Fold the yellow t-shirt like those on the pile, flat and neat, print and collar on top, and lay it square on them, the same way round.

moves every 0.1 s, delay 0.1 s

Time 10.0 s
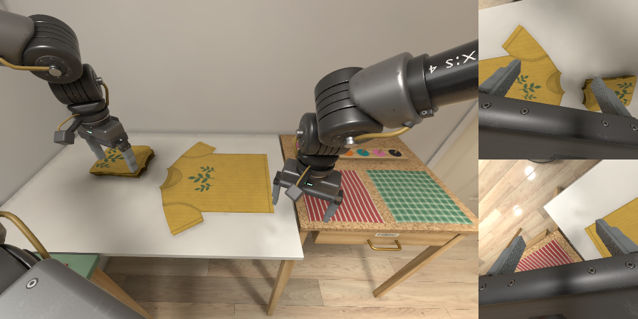C541 R537606324500600500408500540110e571499283 L417596355500600500409500540110e384500308 E524541

hold
E510510
E535534
E566564
E587584
E588585
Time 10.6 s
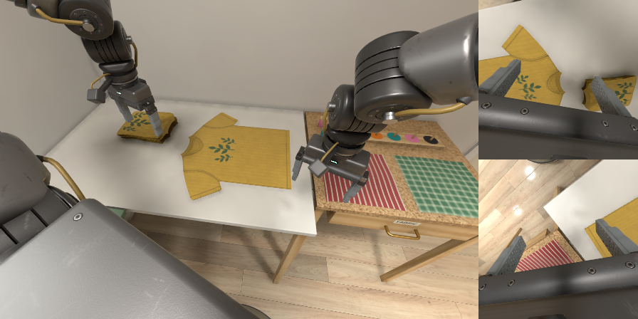C551 R552602318500600500417500555110e580496272 L440593369500600500417500555110e399497329 E534550

E566564
hold
hold
hold
hold
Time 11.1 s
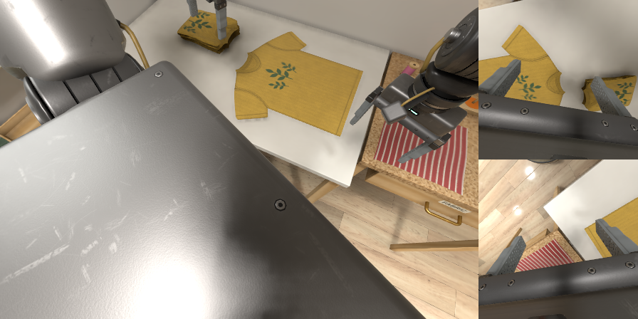C566 R575598305500600500435500576110e588491252 L481588385500600500435500576110e430492357 E550566

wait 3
E505490
E518465
E532436
E542416
E541418
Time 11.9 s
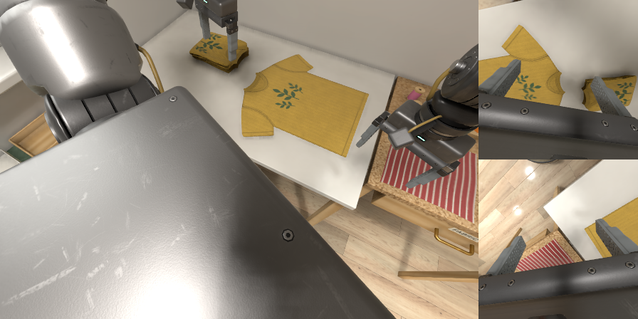C560 R579600298500600500440500580110e589493245 L490590384500600500440500580110e438494360 E553559

E529441
hold
hold
hold
hold
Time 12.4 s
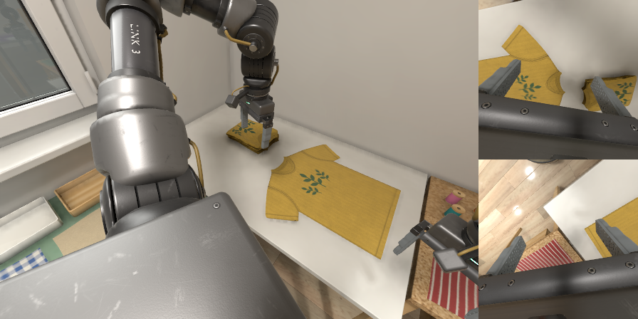C542 R588605283500600500452500588110e590498229 L512595380500600500452500588110e457499364 E562542

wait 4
R501500499500502500500
R501499498500505500500
R502499497500508500500
R503499496500511500500
R504499496500514500500
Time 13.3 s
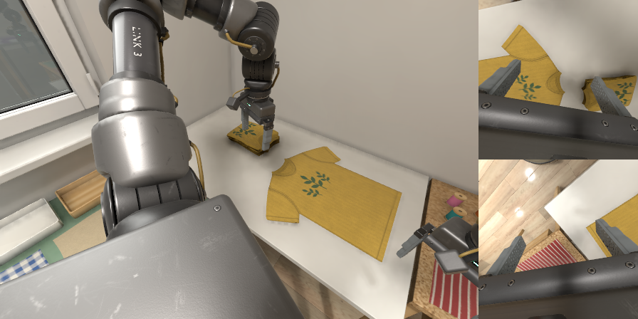C542 R588605282500600500458500591110e590498228 L512596380500600500453500588110e457499364 E562542

R505498495500517500500
R506498494501520500500e505499493
R506498492501522500500e506498492
R507498491500525501500e507499491
R507498491500528501500
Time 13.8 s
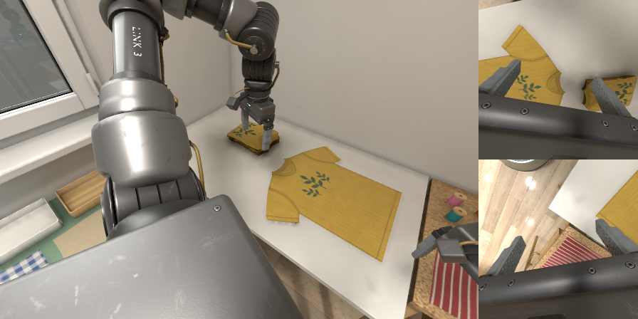C542 R591604279500600501488499599110e593498224 L512596380500600500453500588110e457499364 E562542

R509498490500530500500
R509498489500533500500
R510498488500535501500e510501487
R509498487500537501500
R510497486500538500500
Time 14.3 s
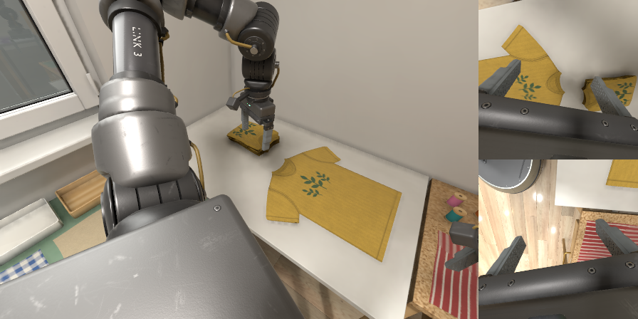C542 R595603274499600501542500591110e598499219 L512596380500600500453500588110e457499364 E562542

R510497486500540500500
R510498485500542501500e511501484
R511499484500543501500e510501484
R511498483500543501500e511503483
R510499483499544501500e511504482
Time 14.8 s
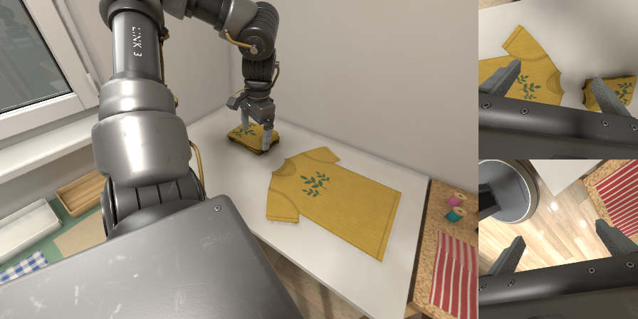C542 R600602267499600501591500542110e604500210 L512596380500600500453500588110e457499364 E562542

R510499483499545501500e511504482
R511499482499546500500e511504482
R510499482500546500500e511504481
R510500482500546501500e510504481
R510499482500545501500e509505481
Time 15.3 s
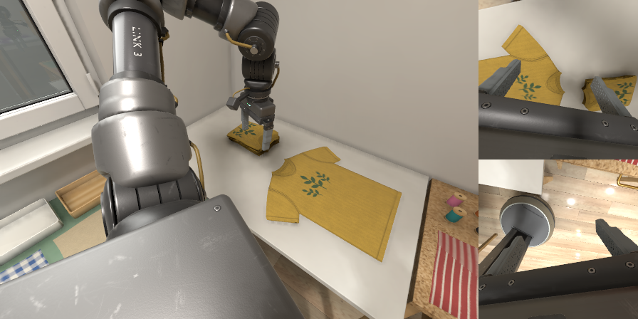C542 R605602258499600502593501464110e610502201 L512596380500600500453500588110e457500364 E562542

R509500481499545501500
R508500481499544500500
R508500482499543500500
R508500482499542500500
R508501482499542501500
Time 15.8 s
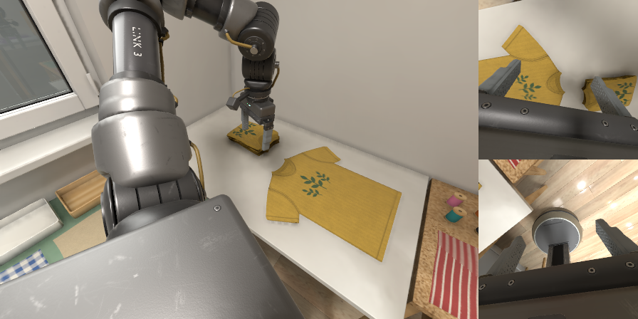C542 R610602249499600501541502409110e615505191 L512596380500600500453500588110e457499364 E562542

R507501483500540501500
R507501483500537500500
R506501484499536500500
R505501485499534500500
R504501486499532500500
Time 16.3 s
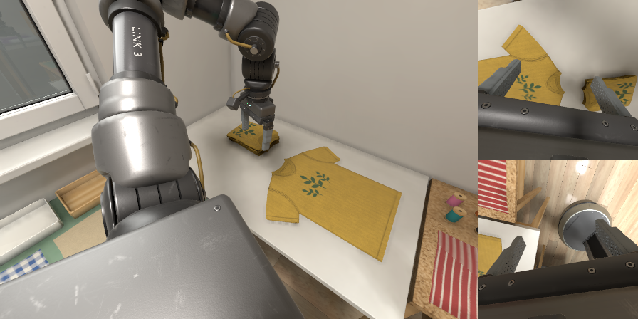C542 R614602240500600501474501403110e618508182 L512596380500600500453500588110e457499364 E562542

R505501486500529500500
R504501487500527500500
R504501489500524500500
R503501490499522500500
R502500492499519500500
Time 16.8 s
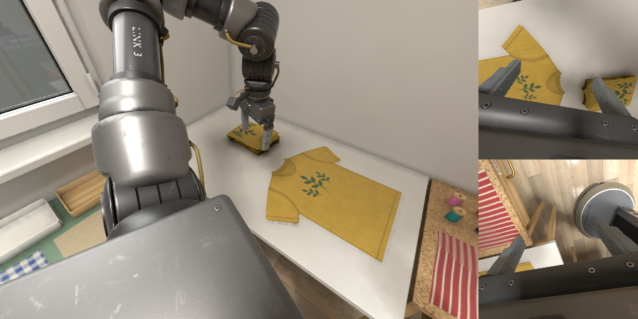C542 R616603234500600501430501428110e620511175 L512596380500600500453500588110e457499364 E562542

R502500493500516500500
R502500493500513500500
R501501494500510500500
R501501496500507500500
R500500499500504500500
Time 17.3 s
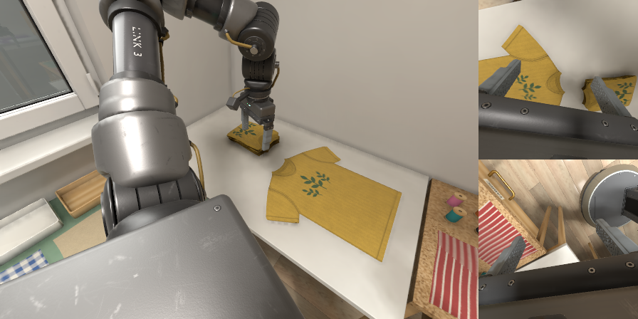C542 R617603230500600500414500450110e620512172 L512596380500600500453500588110e457499364 E562542

R500500500
hold
hold
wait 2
L499500500
L497501500499499499500
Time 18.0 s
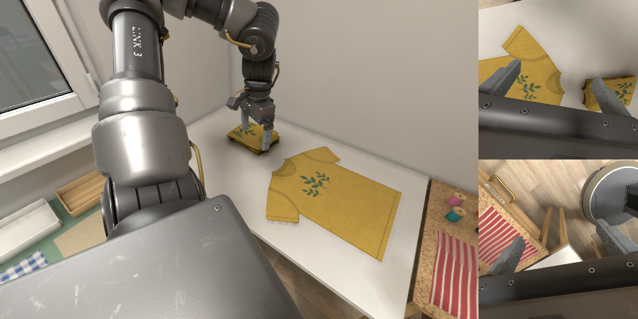C542 R617603230500600500412500453110e621512172 L512596380500600500453500588110e457499364 E562542

L496502499498499498500
L494502499497499497500
L493503499497498496500
L492505498496498495500
L493507496495498494500
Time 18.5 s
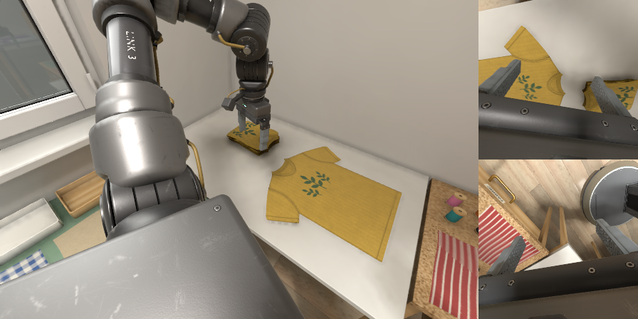C542 R617603230500600500412500453110e621512172 L510596380504600497451505587110e452503365 E562542

L494509495493498493500
L495511493492498493500
L497513490492499492500e475531506
L500515487491501491500e476536507
L505516484490502490500e479540508
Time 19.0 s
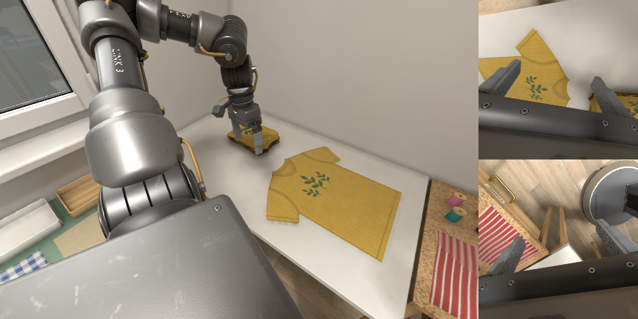C542 R617603230500600500412500453110e621512171 L507601377517598485450521584110e439514367 E562542

L509517481490503490500e483543509
L515517476489504489500e488546509
L521516472489507488500e494549510
L527514469488509488500e503551512
L532512465489511488500e511552513
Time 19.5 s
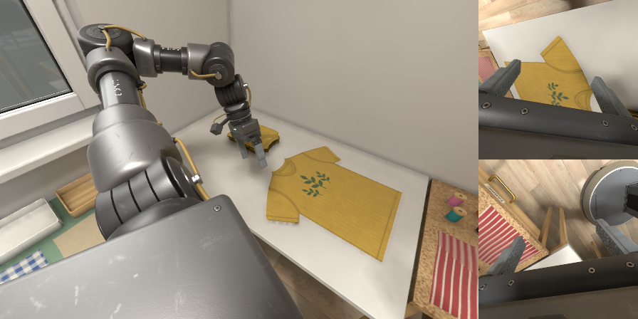C542 R617603230500600500412500453110e621512171 L513610366533588466462545581110e431537371 E562542

L536509461489513487500
L540504457490515487500e526548513
L541499454491517487500e535543514
L542495452493519487500e544535514
L540494452495520488500e549528512
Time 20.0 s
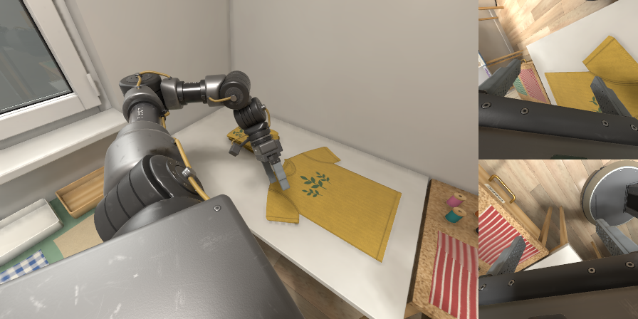C542 R617603230500600500412500453110e621512171 L532614346539572442493565576110e442562378 E562542

L538493454498521490500e555519510
L535495456501520491500e557512508
L531497460504520492500e557504505
L527498462506520493500e557493503
L524497465508519494500e558484501
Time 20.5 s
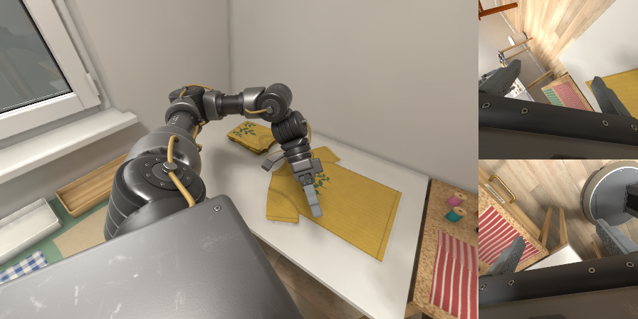C542 R617603230500600500412500453110e620512171 L550611323527565429531564570110e469570383 E562542

L521497468510519494500e556478498
L518497472512519495500e555472494
L515498477513519495500e551466491
L512498483515517496500e546460490
L509499489516516496500e541459486
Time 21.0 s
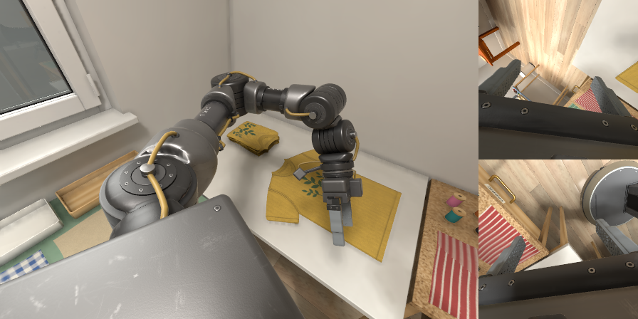C542 R617604230500600500412500453110e621512172 L561610308510575435560547564110e497559381 E562542

L508498495517515497500e537455484
L507498500517514497500e533454480
L507498505517512498500e528456479
L506497509517510498500e522458479
L505496513517509498500e518459478
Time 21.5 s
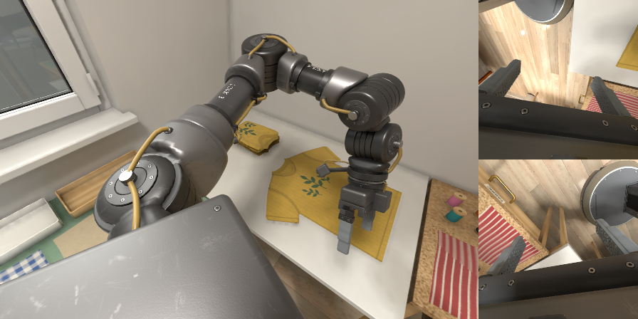C542 R617603230500600500412500453110e620512172 L565609306500591458578526557110e516537373 E562542

L505494515516508498500e514460478
L504493515515506499500e511464479
L504492516514505499500e509468479
L503492516512505499500e506472481
L503492515511504499500e504476484
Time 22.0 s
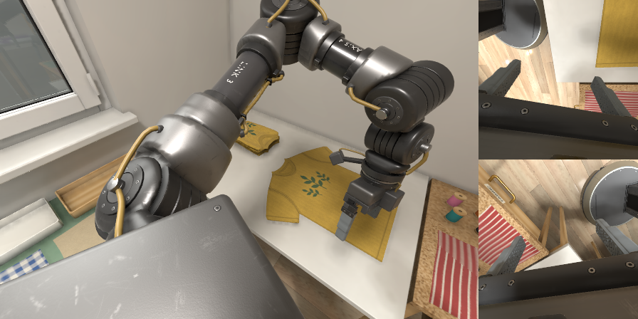C542 R617603230500600500412500453110e621512172 L567606313499599484585509551110e522518362 E562542

L502493512509503499500e503480486
L502494510507502499500e502484488
L501496507505501500500e501489492
L501498505503501500500e501494495
L500499502
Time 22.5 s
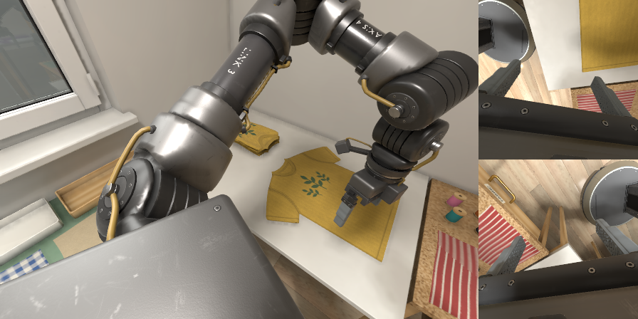C542 R617603230500600500412500453110e621512172 L569603319500600499588501548110e524509355 E562542

hold
hold
E495502
E476507
E446515
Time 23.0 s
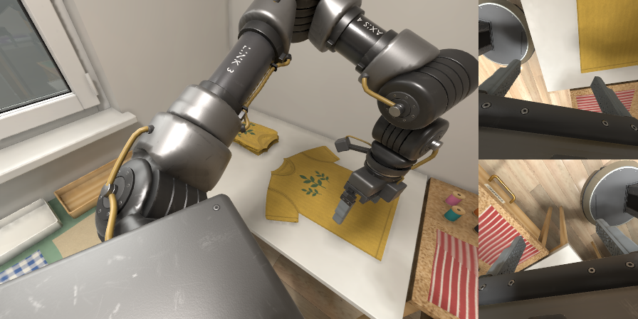C542 R617603231500600500412500452110e621512173 L568603321500600500588500548110e522508355 E561542

E412524
E384531
E367535
E364536
E376533
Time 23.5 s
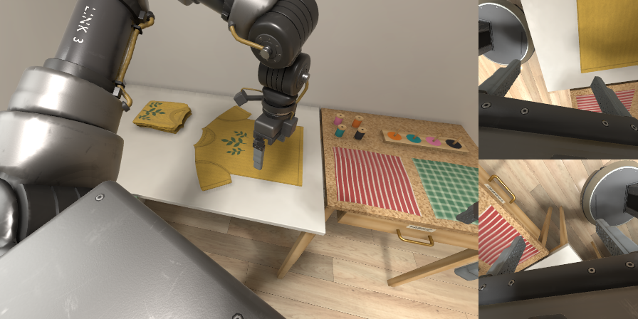C551 R600600291500600500449500414110e633509243 L512600343500600500551500586110e456505350 E531550

E401527
E437517
hold
hold
hold
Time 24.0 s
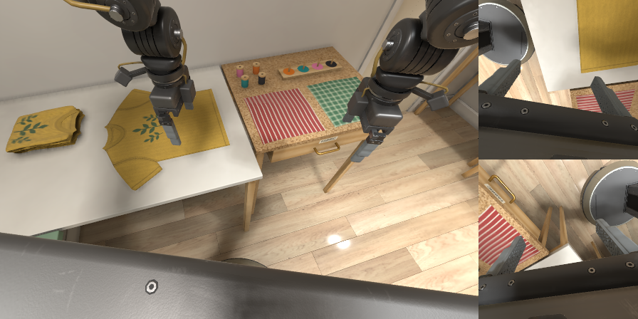C557 R567598328500600500489500401110e616507298 L465598340500600500511500599110e411503323 E506557

hold
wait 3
B500500504
B501500513
B501500525
L498500501 B501500536
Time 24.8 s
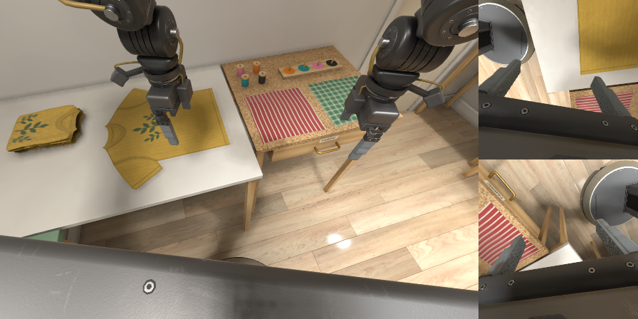C557 R566598329500600500490500401110e616507298 L464598339500600500511500599110e411503323 E506557

R498499501 L497500500500499500500 B502500546
B502500554
B502500562
R499500500 B503500567
B504500573
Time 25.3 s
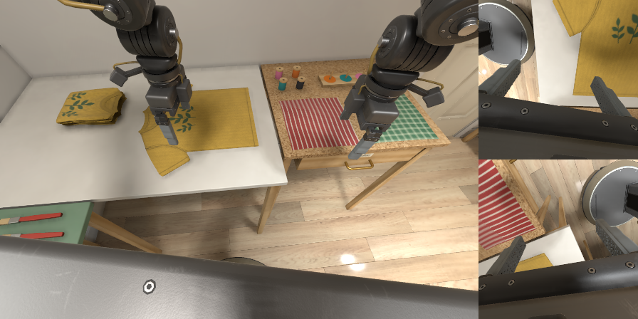C557 R566598329500600500490500401110e618507296 L464598339500600500510500600110e412503324 E506557

R499500500 B503500577
B503500578
L499500499 B503500579
B503500578
B503500575
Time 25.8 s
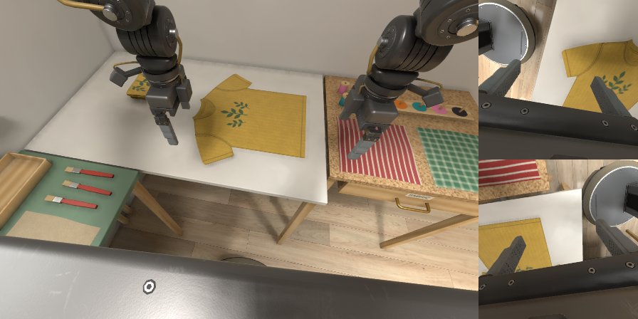C557 R566598329500600500490500401110e618507295 L464598339500600500510500600110e413503324 E506557

B503500570
B503500566
B503500558
B502500550
L501499500 B501500540
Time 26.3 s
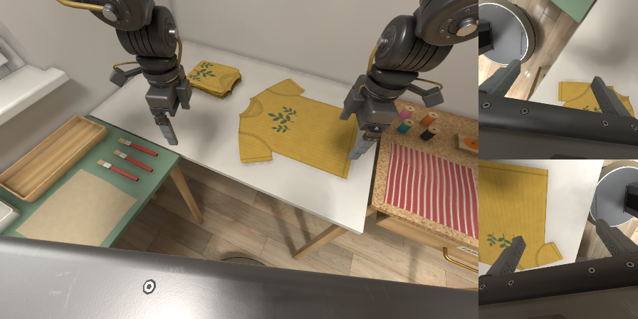C557 R566598329500600500490500401110e617507297 L464598339500600500510500600110e412503323 E506557

R501500499 B501500529
L502499499 B501500519
R502500499 L502500500 B501500509
B507500501
L501500500 B519500499
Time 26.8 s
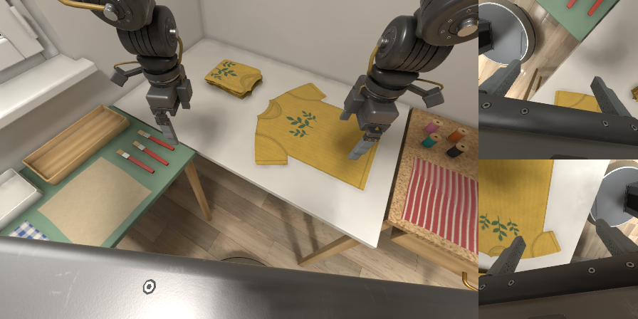C557 R566598329500600500490500401110e616507299 L464598339500600500510500600110e410503322 E506557

R501501502 B532500499
B544500500
B554500500
B560500500
B561500500
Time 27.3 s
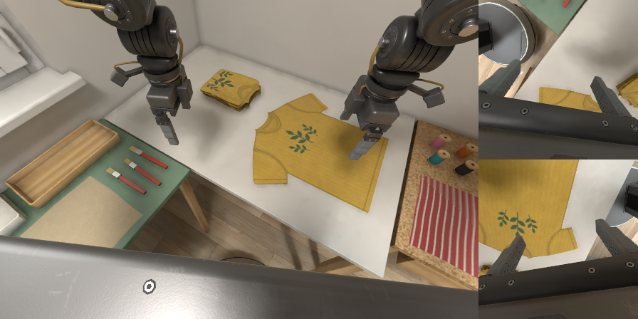C557 R566598329500600500490500401110e616507296 L464598339500600500510500600110e410503319 E506557

B559500500
B552500500
B544500500
B533500500
B519500500
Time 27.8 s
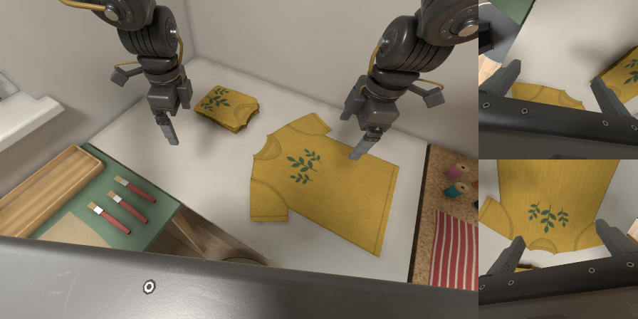C557 R566598329500600500490500401110e616507296 L464598339500600499510501600110e410503319 E506557

B507500497
B502500487
B503500472
R502500500 L502500500500501500500 B506500456
R503502502 L504501503 B509500443
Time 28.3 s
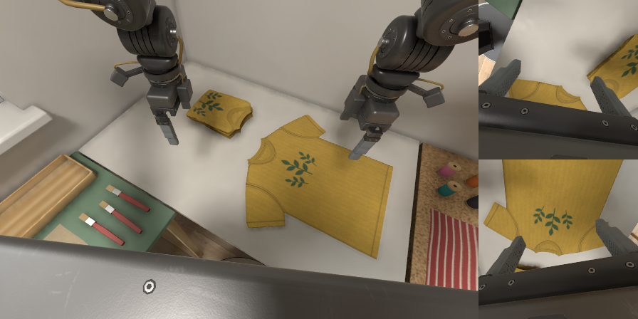C557 R566598329500600501490501401110e615507302 L464598340500600500510500600110e409503321 E506557

B511499435
B511499432
R501499498 B511499432
B511499435
B509500444
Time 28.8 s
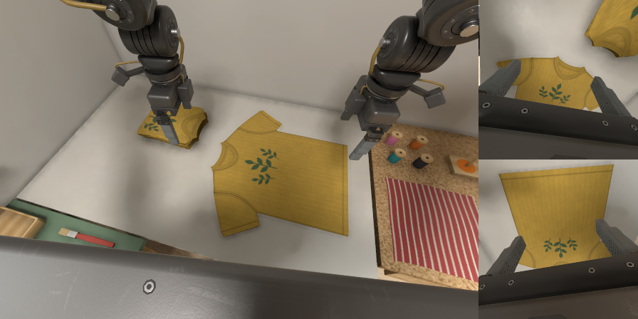C557 R566598329500600500490500401110e614507301 L465598339500600500511500599110e408503319 E506557

B507500456
R498500500 B505500469
B503500484
R497499500 L497500499
hold
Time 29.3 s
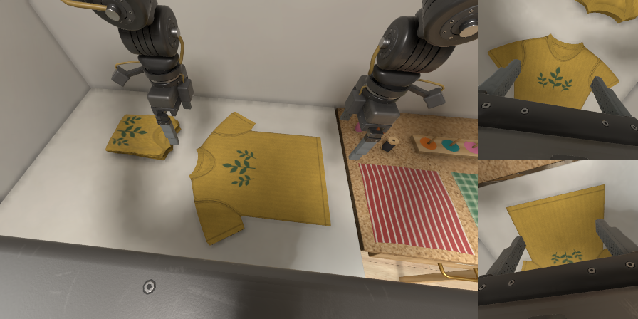C557 R566598329500600500490500401110e616507299 L464598339500600500511501599110e410503322 E506557

hold
hold
hold
R501502502 L501501502
R501503504500500500493 L501503504500500500493
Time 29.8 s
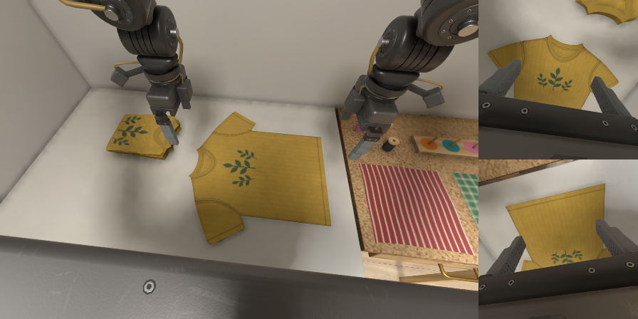C557 R566598329500600500490500401110e616507299 L464598339500600500511500599110e410503322 E506557

R502507509 L502507509
R503511513500500500484 L504511513500500500484
R505516518 L506516518
R505520521500501500489 L507520522500500500489
R506523523 L508524523
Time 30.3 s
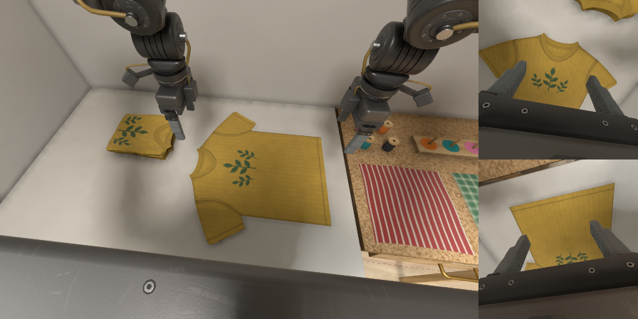C557 R568604335500600500490500401087e615511302 L466604346500600499511501599087e413507325 E506557

R506526523500501500489 L508526523501501500489
R506528522 L507527523
R505528521501500500490 L507528522501501500490
R504529519e492518511 L507529519e516520511
R505530517501501500489 L506530517500500500489e515519509
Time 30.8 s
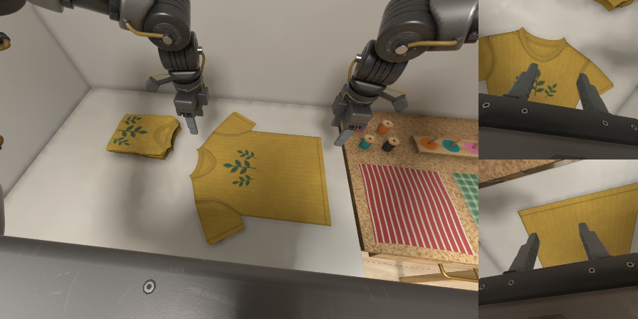C557 R570617346500600500489500401062e612521308 L470617357500600500512500599062e421517332 E506557

R504531514500501500500 L505531516e512524509
R503531512500501500496 L504531514501500500496e507532510
R502531510 L504531511e506533509
R502531508 L503531509e508528507
R502529505 L503529507e509523505
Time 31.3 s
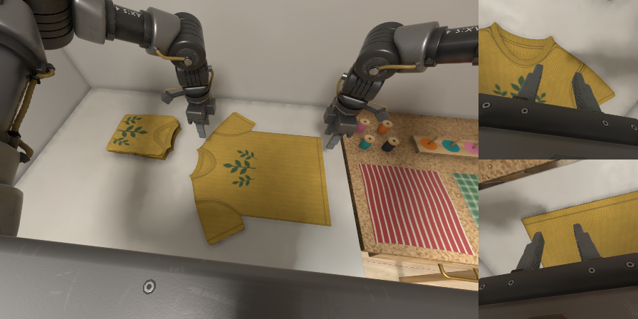C557 R572633353500600500487500401047e609531313 L472633364500600500512500599047e427531336 E506557

R502526505501500500496 L503526506500500500496e509520504
R501523504 L502523505e508518503
R500520502 L501520504e505515502
R500516501 L500516502e503510501
R500512501 L500513501e503508501
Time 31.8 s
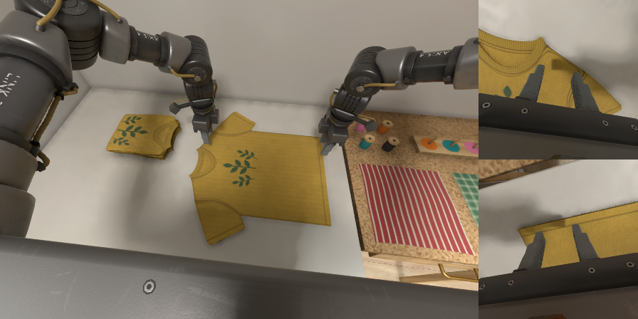C557 R573645355500600500487500401043e606540316 L473645367500600499512501599043e431540338 E506557

R500508500 L501508501e501506501
R500505500500500500500 L501505500
hold
hold
hold
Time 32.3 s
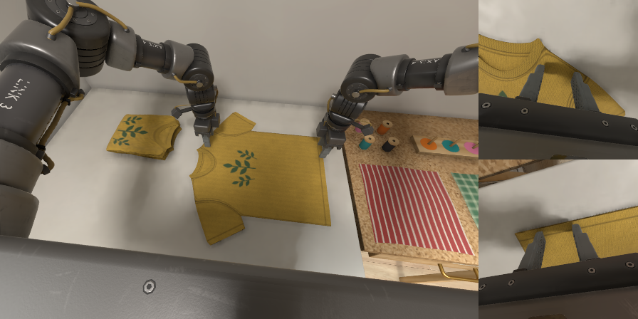C557 R573649355500600500487500401043e606544317 L473649367500600500512500599043e432544339 E506557

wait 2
R500502500 L500502501
R500505500 L500505500
R500507500 L500507500
R500507500 L500507500
R500506500 L500506500
R500504500 L499505499
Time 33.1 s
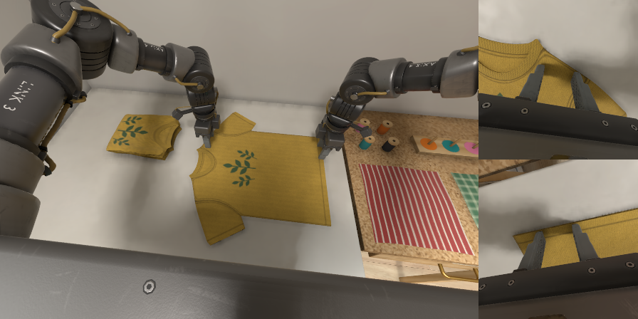C557 R573651355500600500487500401043e605545317 L474651367500600500512500599043e432546339 E506557

R500503500500500500497 L499503500
L499502500500500500497
hold
L500501500
hold
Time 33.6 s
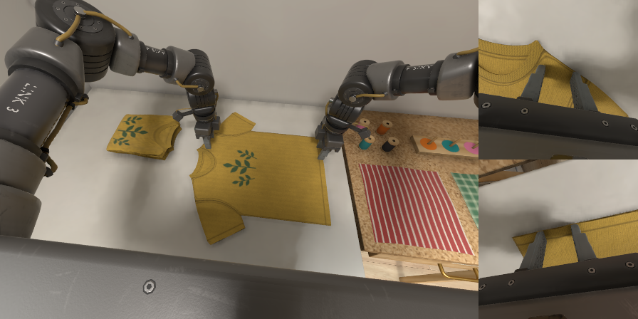C557 R573653355500600500487500401040e605546317 L473653368500600500512500599040e432547339 E506557

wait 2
R500501500500500500503
L500501500500500500503
hold
R500501500500500500497
hold
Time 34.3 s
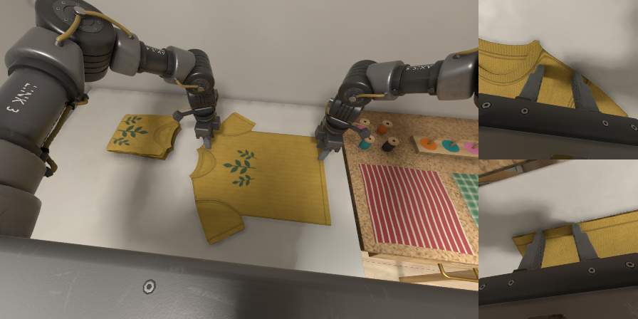C557 R573653355500600500487500401043e605546317 L474653368500600500512500599043e432547339 E506557

R500501500500500500495 L500501500500500500491
hold
hold
L500501500500500500503
R500501500500500500495 L499501500500500500497
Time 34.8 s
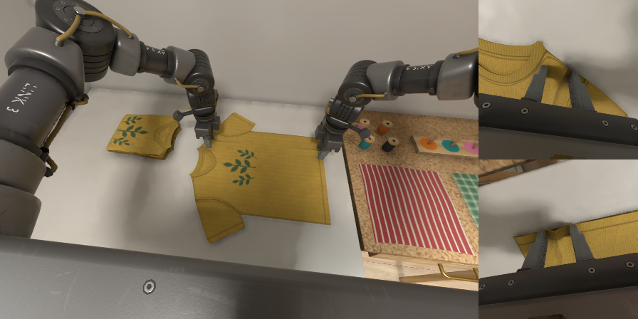C557 R573653355500600500487500401036e605546317 L474653368500600500512500599034e432547339 E506557

hold
hold
hold
R500501500500500500494 L500501500500500500494
hold
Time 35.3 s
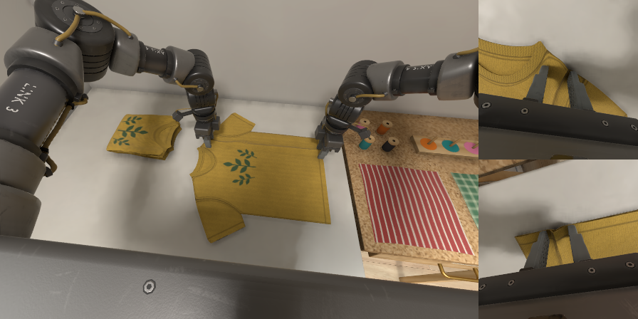C557 R573653355500600500487500401026e605546317 L473653368500600500512500599026e432547339 E506557

R501501501500500500496 L500501500500500500495
hold
hold
R500501500
R500501500500500500494 L500501500500500500495
hold
